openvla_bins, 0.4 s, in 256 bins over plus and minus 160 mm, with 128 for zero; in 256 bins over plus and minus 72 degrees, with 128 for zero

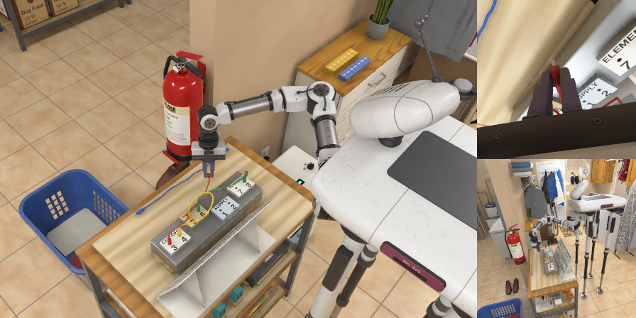R -103 50 1598, -3 81 58, 100 -3 9, 12. Base. Camera 2175, 6 -66 -75

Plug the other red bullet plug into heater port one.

131 162 90 76 115 91 0 128 128 128
